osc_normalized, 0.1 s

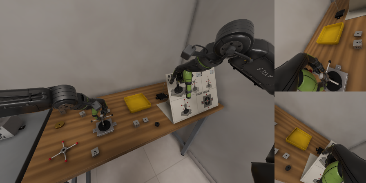R 394 -296 1125, 0 0 -100, 100 0 0, 72, tips 15 -12 123, 15 105 124, 6 44 74, -10 41 67, -22 39 59. L 481 66 964, 0 0 -100, -84 54 0, 21, tips 15 -29 124, 24 -65 125, 6 -65 125, -10 -40 66, -22 -39 59. Base. Camera 107 -25 1342, 80 -22 -56, -27 -96 0

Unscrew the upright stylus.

[0.001, -0.002, -0.001, 0.000, 0.000, 0.000, -0.49, 0.000, 0.000, 0.000, 0.000, 0.000, 0.000, 0.000, 0.000, 0.000, 0.000, 0.000, 0.000, 0.000, 0.000, 0.000, 0.001, -0.001, 0.002, -0.004, 0.000, -0.210, 0.57, 0.000, 0.000, 0.000, 0.000, 0.000, 0.000, 0.000, 0.000, 0.000, 0.000, 0.000, 0.000, 0.000, 0.000, 0.000, 0.000, 0.000, 0.000]
